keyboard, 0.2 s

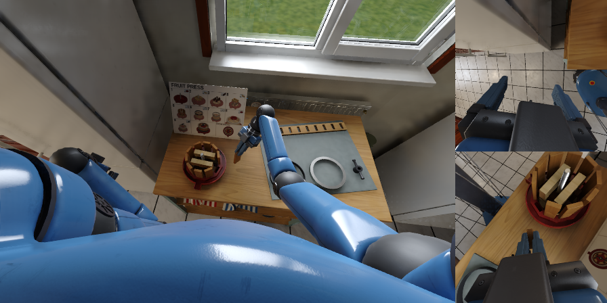R 56 749 403, -45 82 -36, -62 0 78, 11. L -476 617 253, -30 92 27, 87 38 -32, 94. Base. Camera 910, 0 88 48, 100 0 0

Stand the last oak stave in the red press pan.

R> a27 f1 s16 q8 x11
